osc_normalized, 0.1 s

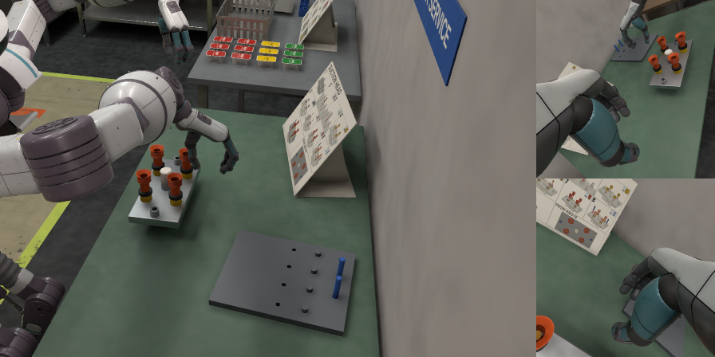R 653 164 188, 0 -1 -100, 99 11 0, 51, tips 21 22 153, 34 94 155, 9 94 154. L 452 579 303, 0 0 -100, -71 71 0, 50, tips 21 -23 153, 30 -93 155, 6 -94 154. Base. Camera 888 -952 981, -6 81 -59, 99 11 6

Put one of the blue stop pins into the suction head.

[0.129, -0.065, -0.016, -0.001, 0.000, 0.005, 0.14, 0.000, 0.000, 0.000, 0.000, 0.000, 0.000, 0.000, 0.000, 0.000, 0.000, 0.000, 0.000, 0.000, 0.000, 0.000, 0.17, 0.000, 0.000, 0.000, 0.000, 0.000, 0.000, 0.000, 0.000, 0.000, 0.000, 0.000, 0.000]
